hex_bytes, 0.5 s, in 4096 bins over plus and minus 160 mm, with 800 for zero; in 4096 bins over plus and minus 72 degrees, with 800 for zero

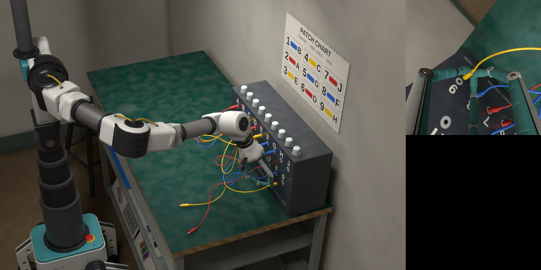R 229 1372 1579, 43 90 1, -51 24 82, 5, tips 0 -12 198, 1 5 196, -7 5 199. Base. Camera 1489, 0 59 81, 100 0 0

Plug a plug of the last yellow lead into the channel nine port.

7727D783A800800800EF48008008007F77F27F980D8007FA800800800
